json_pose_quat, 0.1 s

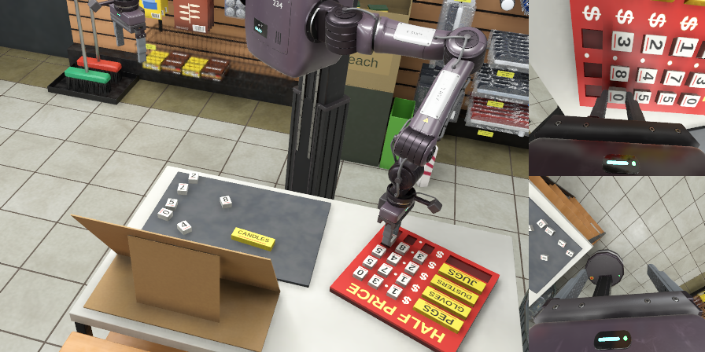R 462 -201 331, 0 0 -100, 0 -100 0, 110. L 176 566 45, 0 0 -100, 97 24 0, 31. Base. Camera 1156 1171 1084, -52 -59 -62, -77 63 5
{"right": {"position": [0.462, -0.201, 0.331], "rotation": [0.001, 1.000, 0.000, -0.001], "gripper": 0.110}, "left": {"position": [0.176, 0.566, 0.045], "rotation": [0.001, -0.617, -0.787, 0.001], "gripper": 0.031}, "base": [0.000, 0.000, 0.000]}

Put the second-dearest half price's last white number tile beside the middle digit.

{"right": {"rotation": [0.000, 1.000, 0.000, 0.000]}, "left": {"position": [0.177, 0.564, 0.045], "gripper": 0.021}}
